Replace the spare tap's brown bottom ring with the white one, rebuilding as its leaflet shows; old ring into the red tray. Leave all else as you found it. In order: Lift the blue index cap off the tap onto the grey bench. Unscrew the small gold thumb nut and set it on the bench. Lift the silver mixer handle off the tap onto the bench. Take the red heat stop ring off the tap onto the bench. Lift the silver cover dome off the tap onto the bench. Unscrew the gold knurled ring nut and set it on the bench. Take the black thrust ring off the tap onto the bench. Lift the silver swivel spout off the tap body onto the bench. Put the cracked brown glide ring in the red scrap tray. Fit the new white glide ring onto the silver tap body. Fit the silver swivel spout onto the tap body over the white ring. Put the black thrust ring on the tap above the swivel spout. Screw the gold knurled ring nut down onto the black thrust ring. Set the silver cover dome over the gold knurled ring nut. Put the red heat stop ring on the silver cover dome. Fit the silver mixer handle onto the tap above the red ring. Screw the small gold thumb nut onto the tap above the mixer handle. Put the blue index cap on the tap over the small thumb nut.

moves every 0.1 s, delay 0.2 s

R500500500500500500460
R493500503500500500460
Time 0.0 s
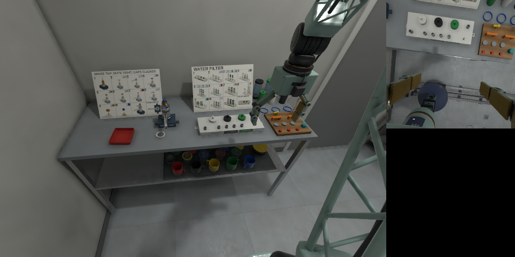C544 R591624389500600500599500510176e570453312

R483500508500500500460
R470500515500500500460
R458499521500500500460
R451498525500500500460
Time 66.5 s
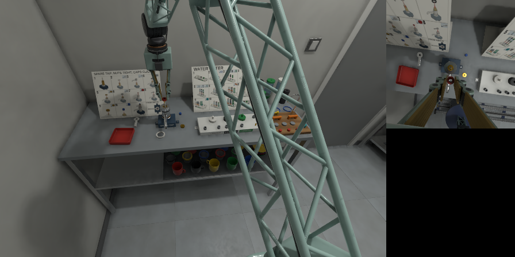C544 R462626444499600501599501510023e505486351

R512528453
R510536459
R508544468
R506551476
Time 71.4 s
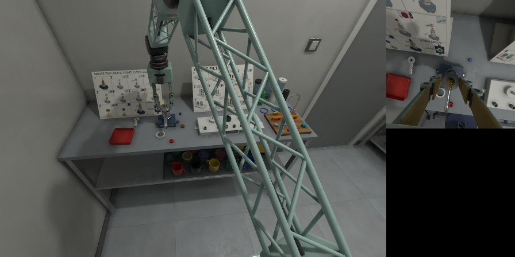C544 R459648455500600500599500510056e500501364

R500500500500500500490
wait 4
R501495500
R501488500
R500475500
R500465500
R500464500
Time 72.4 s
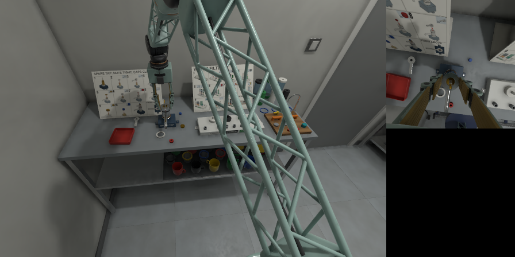C544 R460647455500600500599500510056e501500363

R501464498
R508474491
R518488482
R528505473
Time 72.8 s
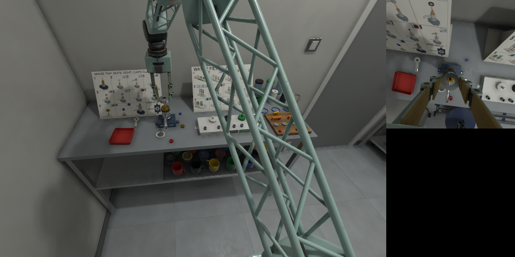C544 R460632455500600500599500510055e503494358

R534517466
R535528465
R533535468
R527542473
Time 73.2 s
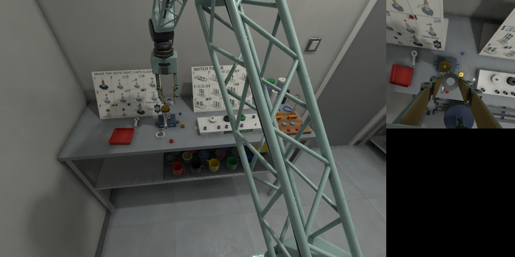C544 R470632445499600501599501510055e509485351

R523547477
R518551482
R515552486
R509552490
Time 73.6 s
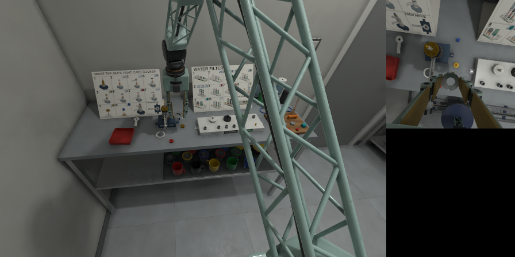C544 R482649433499600500599501510055e513484352

R505549494
R502537497
R501523500
R500509500
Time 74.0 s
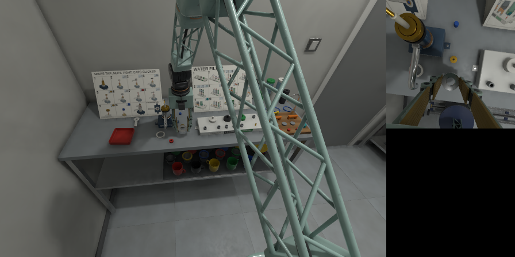C544 R486671428500600499599500510055e511493361

R500504500
hold
hold
R500501500500500500512
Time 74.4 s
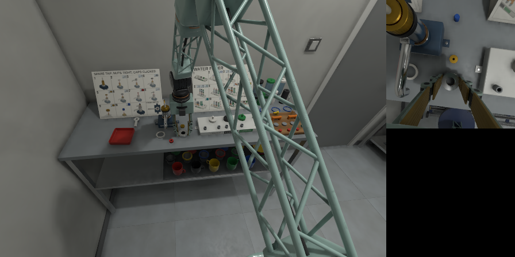C544 R487677428500600500599500510056e510497364

hold
hold
hold
R500494500
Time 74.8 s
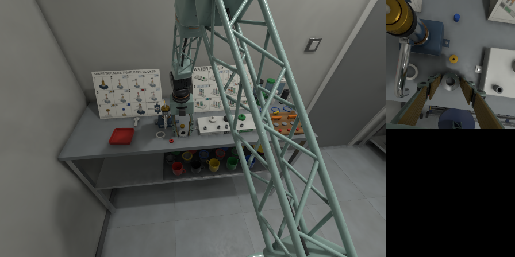C544 R487678428500600500599500510068e510497364

R500484500
R500472500500503500496
R499465501500510500500
R497462502500516500500
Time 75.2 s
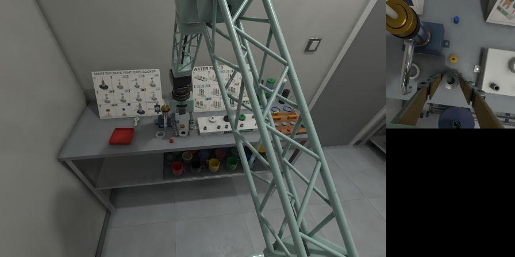C544 R487673428500600500600500510068e510495362

R496462504500518500500
R494463506499518500500
R493463508499518500500
R491464509499518500500
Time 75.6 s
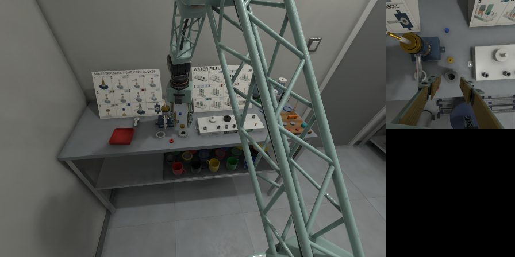C544 R485657429500600501599500487064e513486355

R489465511499518500500
R486467513500518500500
R484470516500518500500
R483471518500518500500
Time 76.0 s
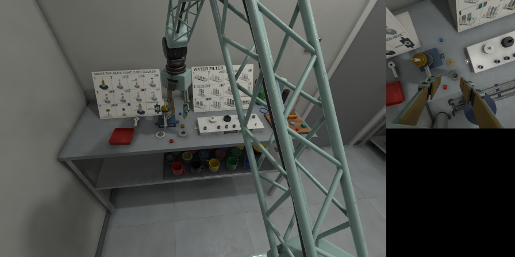C544 R481642433500600500592500462064e514481349

R481474521499518500500
R478480522499518500500
R475486525500518500500
R474497525501517500500
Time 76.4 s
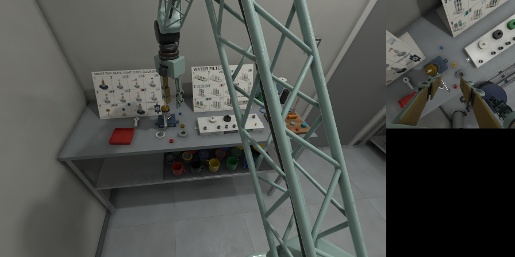C544 R474630441500600500579500438064e511481349

R475508525501517500500
R478521522501518501500
R484531517501518501500
R490534510501517501500
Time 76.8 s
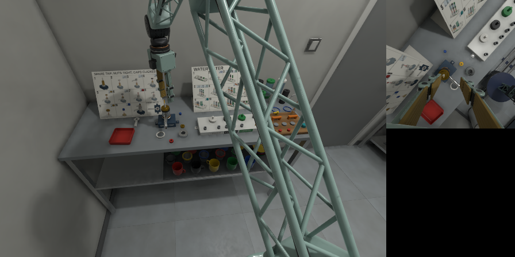C544 R464629451501600499560499420064e505489355

R494535506501516501500
R498531502502512501500
R499523501
R500514500
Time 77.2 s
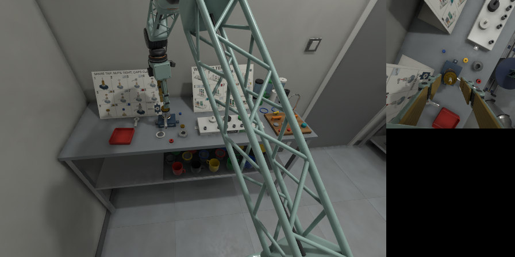C544 R460643455501600499539498408064e501499362

R500507500
hold
R500499499500500500500
R500500500
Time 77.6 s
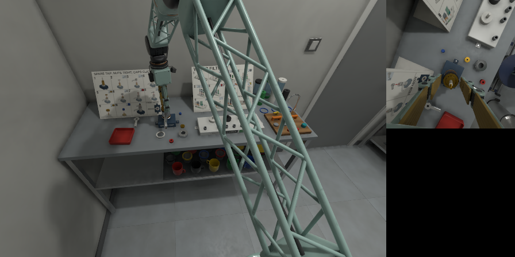C544 R460648455500600500537500407064e500501364

hold
R500500500500500500460
R500500500500500500460
R500500500500500500460
hold
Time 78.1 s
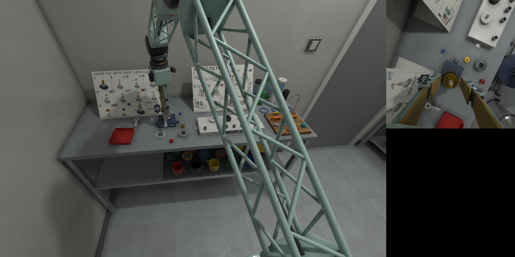C544 R460648455500600500537500407064e500501364

R500500500500500500460
R500500500500500500490
R500500500500500500490
R500500500500500500490
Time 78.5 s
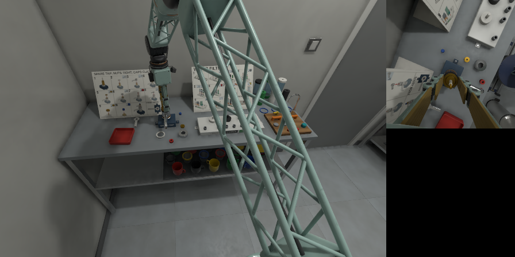C544 R460648455500600500537500407048e500501364

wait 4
R500500500500483500500
R500500500500466500500
R500500500500458500500
R500500500500458500500
R500500500500458500500
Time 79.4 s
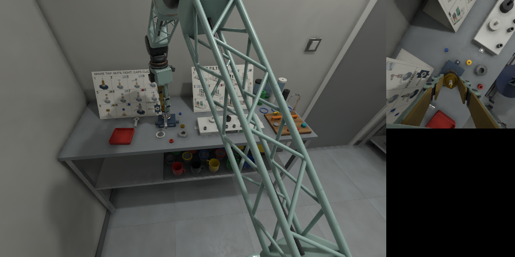C544 R460648455500600500558500418047e500501364

R500500500500459500500
R500500500500459500500
R500500500500458500500
R500500500500458500500
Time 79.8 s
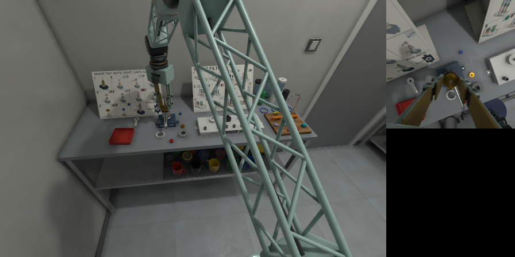C544 R459648455500600500594500466047e500501364

R500500500500459500500
R501499500500459500500
R501499500500458500500
R501499500500458500500
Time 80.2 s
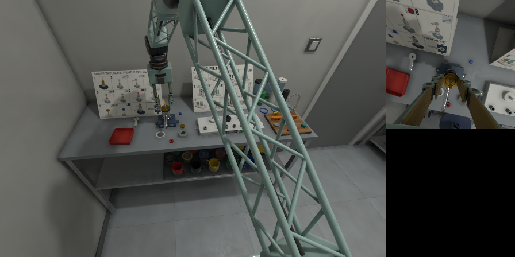C544 R459648455500600500596500526047e500501364

R501499500500458500500
R501499500500459500500
R501499500500459500500
R501499500500459500500
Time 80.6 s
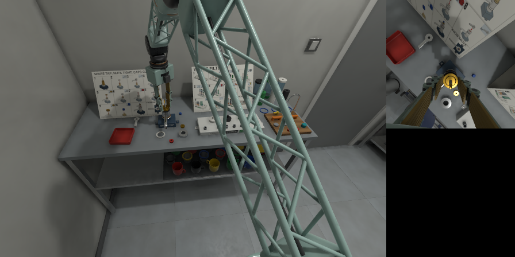C544 R459648455500600500564500577047e500501363

R501499500500458499500
R501499501500459499500
R501499501500459499500
R501499501500458500500
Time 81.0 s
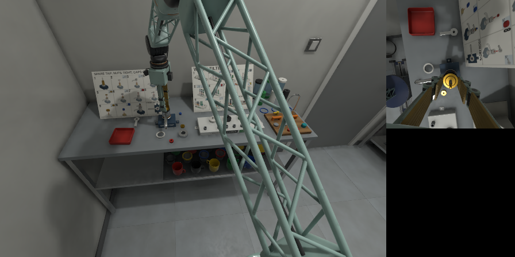C544 R459648455500600500508500600047e500501363

R501499501500458500500
R501499501500459500500
R501499501500459499500
R501499501500459499500
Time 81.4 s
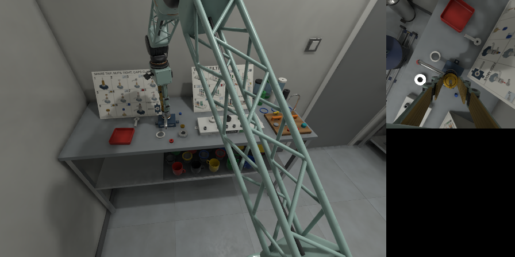C544 R459648455500600500449500586047e500501364

R501499501500458500500
R501498501500458500500
R501498501501458500500
R501498501501459500500
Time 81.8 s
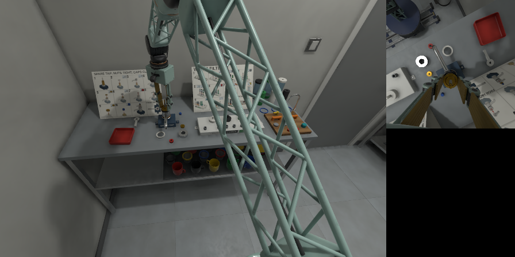C544 R459648455500600499409500542047e500501364

R500498501501463500500
R500498501500477500500
hold
hold
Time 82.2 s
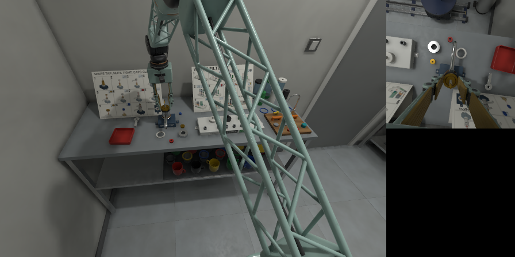C544 R459648455500600500401500484047e500501363

R500498501500500500510
R500498501500500500509
hold
R500498501501501500500
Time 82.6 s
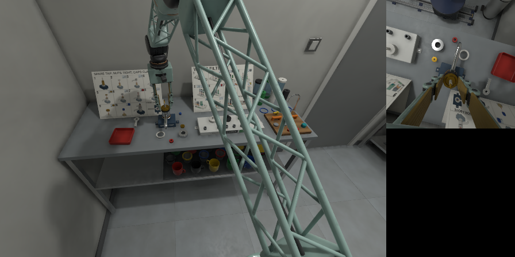C544 R459648455500600500403500477047e500501364

hold
hold
hold
hold
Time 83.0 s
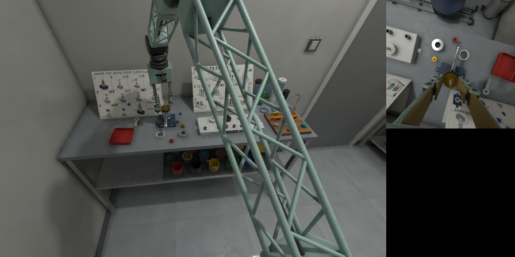C544 R459648455500600500403500477050e500501364

R500501500
R500501500500511500500
R500501500500527500500
R500500500500538500500
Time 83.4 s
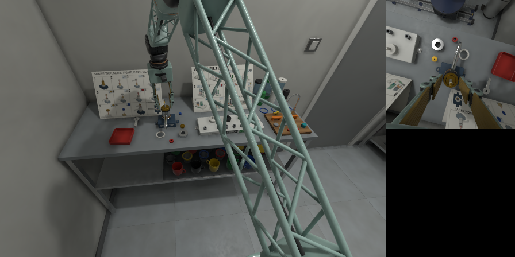C544 R459647455500600500402500478057e500501363

R500500500500541500500
R500500500500541500500
R500500500500541500500
R500500500500541500500
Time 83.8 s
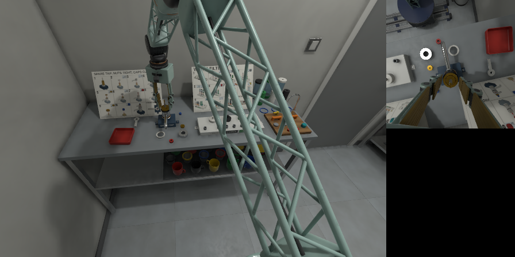C544 R459648455500600500405500532057e500501363

R500500500500541500500
R500500500500541500500
R500500500500541500500
R500500500500541500500
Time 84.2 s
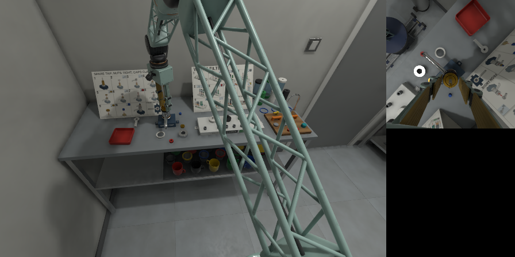C544 R459648455500600500440500580057e500501363

R500500500500541500500
R500500500500541500500
R500500500500541500500
R500500500500540500500
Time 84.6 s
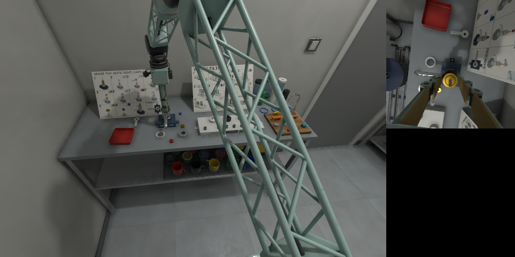C544 R459648455500600500496500600057e500501363

R500501500500540500500
R500501500500541500500
R500500500500541500500
R500499500500541500500
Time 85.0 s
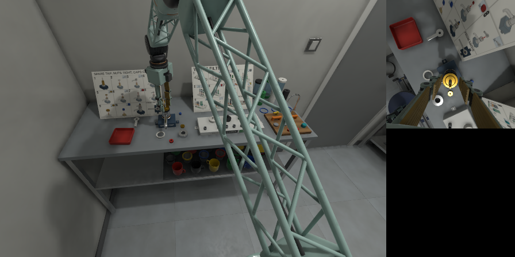C544 R459648455500600500553500585057e500501363

R500500500500541500500
R500501500500541500500
R500500500500541500500
R500500500500541500500
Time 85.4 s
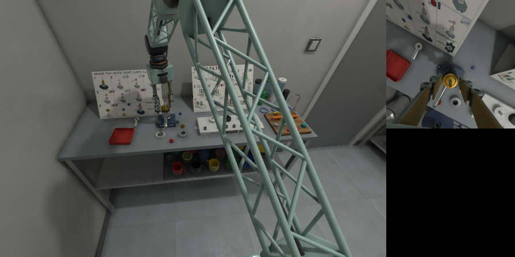C544 R460648455500600500592500539057e500501364

R500500500500541500500
R500500500500541500500
R500500500500541500500
R500500500500541500500
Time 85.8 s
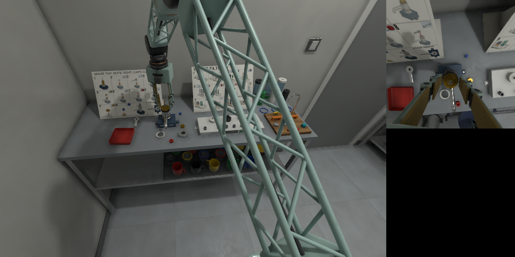C544 R460648455500600500598500480057e500501364

R500501500500541500500
R500500500500541500500
R500500500500541500500
R500500500500541500500
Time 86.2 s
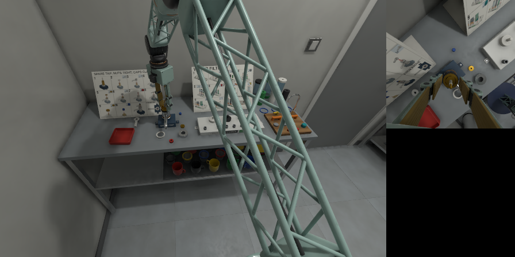C544 R460648455500600500569500428057e500501364

R500500500500541500500
R500500500501541500500
R500500500501541500500
R500500499500541500500
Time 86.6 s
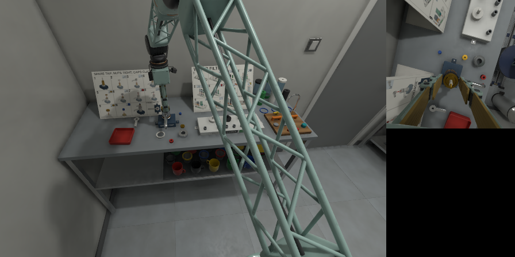C544 R460648455500600500516500401057e500501364

R500500500500541500500
R500500500500541500500
R500500500500541500500
R500500500500541500500
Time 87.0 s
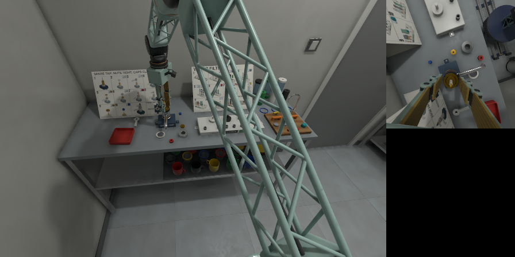C544 R460648455500600500457500410057e500501364

R500501500500531500500
R500500500500516500500
hold
hold
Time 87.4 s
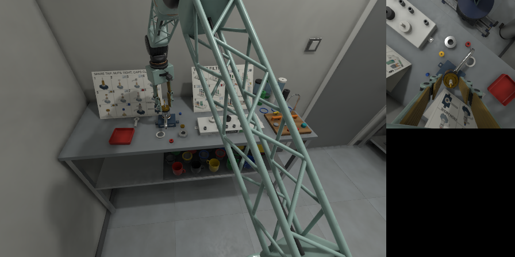C544 R460648455500600500418500442057e500501364

R500500500500499500460
R500500500500499500460
R500500500500500500460
hold
R500500500500500500460
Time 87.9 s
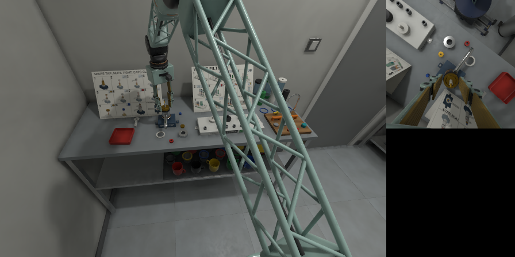C544 R460648455500600500418500443057e500501364

R500500500500499500490
R500500500500499500490
R501500500500500500490
hold
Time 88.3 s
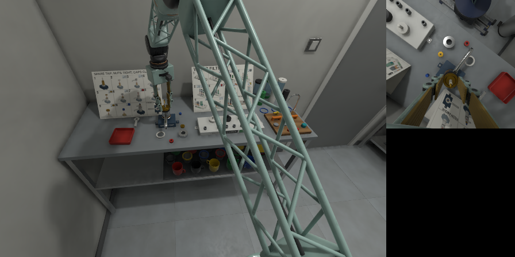C544 R459648455500600500418500443047e500501364

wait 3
R500500500500483500500
R500500500500467500500
R501500500500459500500
R501500500500459500500
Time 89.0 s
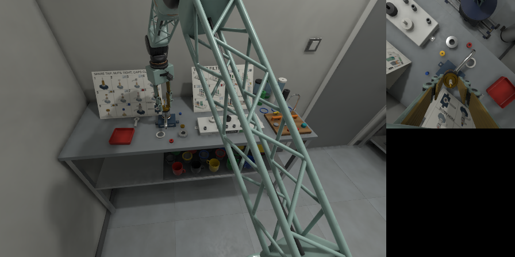C544 R459648455500600500428500431047e500501364

R501500500500459500500
R501500500500459500500
R501500500500459500500
R501500500500459500500
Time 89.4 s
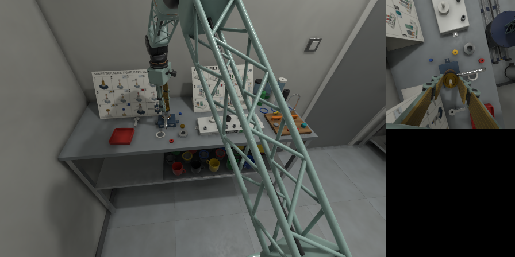C544 R459648455500600500480500402047e500501364

R501499501500459500500
R501499501500459500500
R501499501500459500500
R501499501501459500500
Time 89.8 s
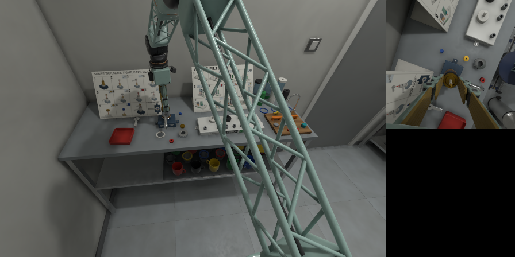C544 R459648455500600500539500408047e500501364

R501499501501459500500
R501499501501459500500
R500499501500459500500
R500499501500459500500
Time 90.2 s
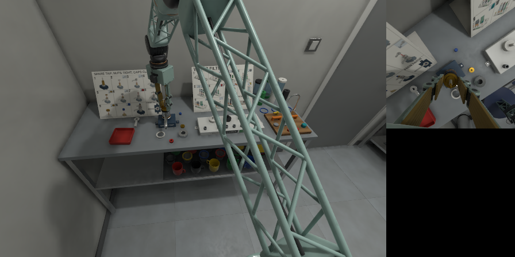C544 R459648455500600500585500447047e500501364

R501499501500459500500
R501499501501459500500
R501499501501459500500
R500499501500459500500
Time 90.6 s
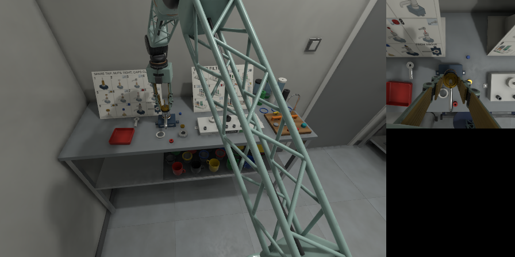C544 R459648455500600499600500504047e500501364

R500499501500459500500
R500499501500459500500
R501499501500459501500
R501499501500459500500
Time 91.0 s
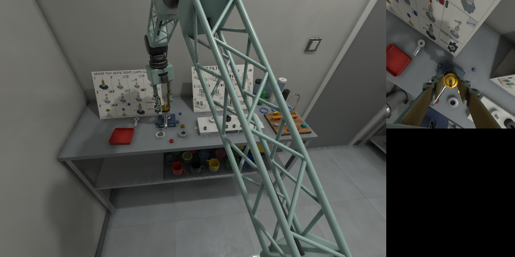C544 R459648455501600500580500560047e500501364

R500499501500459500500
R500499501500459500500
R500499501500459500500
R500499501500459500500
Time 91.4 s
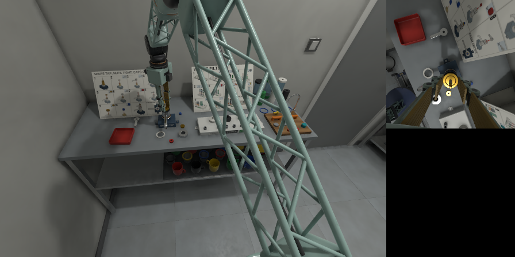C544 R459648455500600500532500595047e500501363

R500499501500459500500
R500499501500459500500
R500499501500459500500
R500499501500459500500
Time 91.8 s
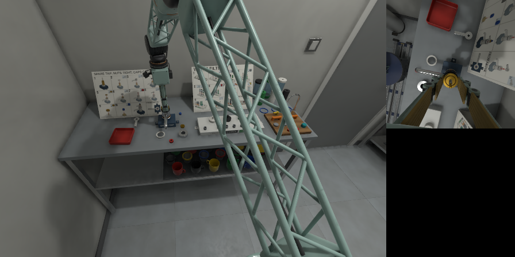C544 R459648455500600500472500596047e500501363

R500499501500459500500
R500499501500459500500
R500499500500459500500
R500499500500459500500
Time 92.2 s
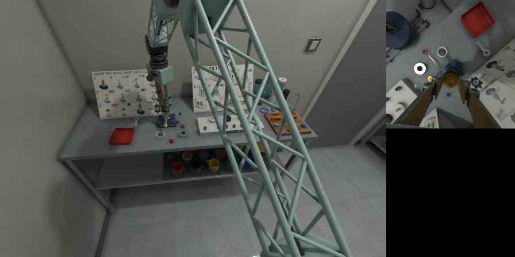C544 R459648455500600500423500564047e500501363

R500499500500459500500
R500498500500459500500
R500498500500461500500
R501498500500474500500
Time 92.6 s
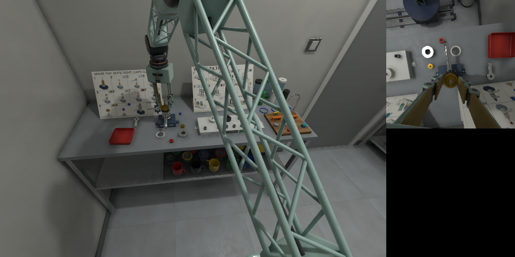C544 R459647455500600500400500508047e500500363

R501499500500490500500
hold
hold
R500499500500500500510
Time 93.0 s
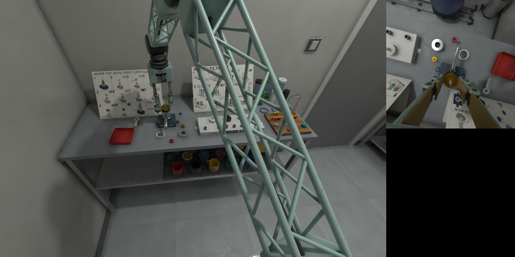C544 R460647455500600500403500478047e500500363

R500499500500500500509
hold
hold
R500500500500508500500
R500500500500524500500
